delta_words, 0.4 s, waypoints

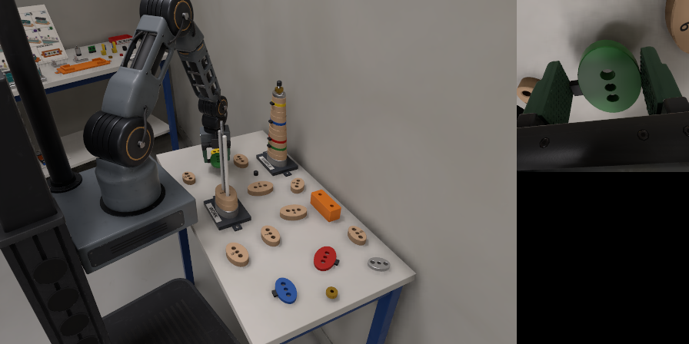R -142 672 1091, 0 100 1, 98 0 18, 64. Base. Camera 723, 0 56 83, 100 0 0

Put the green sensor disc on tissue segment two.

R right 14 up 145 near 75 ccw 5 close 5 B500500500
